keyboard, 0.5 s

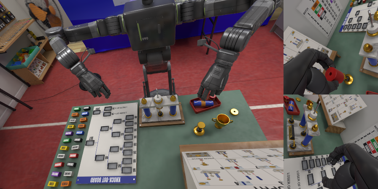R -291 508 410, 0 100 0, 76 -1 -64, 38, tips 15 20 124, 23 73 125, 6 73 125, -10 40 66, -21 39 59. L 184 502 340, 0 100 0, 63 0 78, 26, tips 15 -25 124, 24 -66 125, 6 -65 125, -11 -43 56, -22 -42 51. Base. Camera 1641, -15 80 59, 98 18 0

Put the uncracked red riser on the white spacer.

R> x1 L> a108 r46 w22 e3 x15
